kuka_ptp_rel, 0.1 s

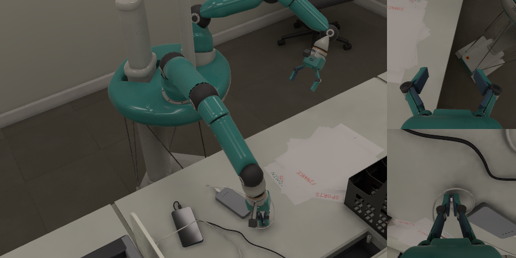R joints 51 56 54 -3 53 -143, 464 -632 20, 16 8 -98, -99 -2 -17, 6. L joints -5 63 66 18 73 57, 529 9 121, -38 -55 -74, -83 56 0, 96. Torso joints 541. Camera 581 -1623 1276, -24 72 -65, 97 25 -8

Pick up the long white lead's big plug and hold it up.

R: PTP_REL {A1 -0.26, A2 -2.01, A3 1.66, A4 -0.09, A5 0.33, A6 0.28}
R: GRIP(0.0)
L: PTP_REL {A1 0.01, A2 -0.18, A3 0.73, A4 0.89, A5 -0.48, A6 1.89}
L: GRIP(55.6)
